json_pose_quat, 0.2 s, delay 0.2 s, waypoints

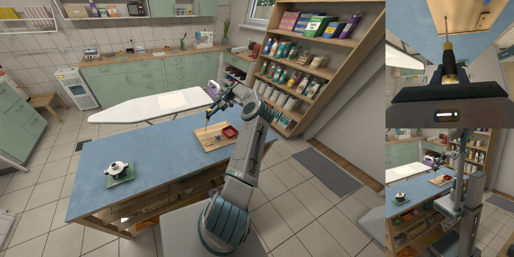R 629 -188 183, -5 77 -63, -100 -7 -1, 32. Base. Head -18 44. Camera 2 125 708, 68 -22 -70, -30 -95 0
{"arm": {"position": [0.629, -0.188, 0.183], "rotation": [0.295, -0.663, 0.613, 0.313], "gripper": 0.032}, "base": [0.000, 0.000, 0.000], "head": [-0.308, 0.770]}

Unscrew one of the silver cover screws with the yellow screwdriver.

{"arm": {"position": [0.628, -0.189, 0.179], "rotation": [0.297, -0.662, 0.612, 0.314], "gripper": 0.023}}
